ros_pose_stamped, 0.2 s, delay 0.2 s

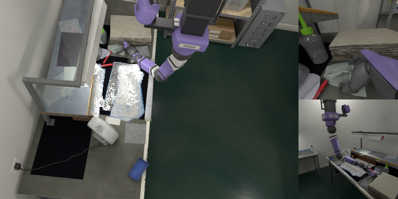R 391 -427 16, 66 -10 -75, -15 -99 0, 39, tips 15 8 122, 15 87 122, 6 37 87, -8 32 78, -18 32 70. Camera 263 925 1783, -8 -46 -88, -99 -7 13
pose: {position: {x: 0.3913, y: -0.4265, z: 0.0165}, orientation: {x: 0.932, y: -0.073, z: 0.353, w: 0.026}}
gripper: {position: 0.0389}
thumb: {thumb_x: 0.0148, thumb_y: 0.0080, thumb_z: 0.1217}
index: {index_x: 0.0148, index_y: 0.0872, index_z: 0.1225}
middle: {middle_x: 0.0060, middle_y: 0.0367, middle_z: 0.0870}
ring: {ring_x: -0.0084, ring_y: 0.0318, ring_z: 0.0784}
little: {little_x: -0.0180, little_y: 0.0321, little_z: 0.0703}

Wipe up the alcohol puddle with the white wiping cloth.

pose: {position: {x: 0.3917, y: -0.4269, z: 0.0135}, orientation: {x: 0.932, y: -0.073, z: 0.353, w: 0.026}}
gripper: {position: 0.0392}
thumb: {thumb_x: 0.0149, thumb_y: 0.0075, thumb_z: 0.1225}
index: {index_x: 0.0145, index_y: 0.0875, index_z: 0.1226}
ring: {ring_x: -0.0084, ring_y: 0.0317, ring_z: 0.0781}
little: {little_x: -0.0179, little_y: 0.0326, little_z: 0.0704}
